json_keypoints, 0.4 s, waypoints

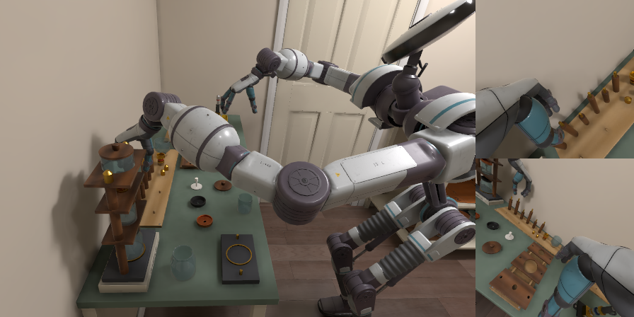R 615 -412 233, 0 -1 -100, 99 11 0, 119, tips 21 -14 152, 30 130 154, 6 130 155. L 985 13 175, -1 0 -100, -97 25 1, 39, tips 22 -27 153, 33 -86 155, 9 -86 155. Base. Camera 745 845 679, -10 -87 -49, -99 7 8
{"right": {"points": [615.8, -411.6, 353.0, 546.2, -420.4, 233.3, 684.3, -404.4, 232.6], "thumb": [21.3, -13.6, 151.9], "index": [29.9, 129.6, 153.6], "middle": [5.8, 130.3, 154.5]}, "left": {"points": [986.7, 12.1, 295.4, 956.7, 20.1, 175.8, 1013.8, 5.1, 175.0], "thumb": [21.7, -27.0, 153.3], "index": [33.5, -86.4, 154.7], "middle": [8.8, -86.4, 154.6]}, "base": [0.0, 0.0, 0.000]}

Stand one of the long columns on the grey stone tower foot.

{"right": {"points": [615.3, -411.5, 353.2, 545.9, -420.1, 233.5, 683.9, -404.2, 232.9], "thumb": [21.2, -13.5, 151.9], "index": [30.0, 129.5, 153.6], "middle": [5.7, 130.2, 154.5]}, "left": {"points": [991.0, 11.2, 290.7, 967.9, 17.4, 170.7, 1013.9, 5.4, 170.7], "thumb": [21.7, -35.9, 151.8], "index": [33.5, -80.5, 153.7], "middle": [8.8, -81.0, 153.1]}, "base": [0.1, 0.0, 0.000]}
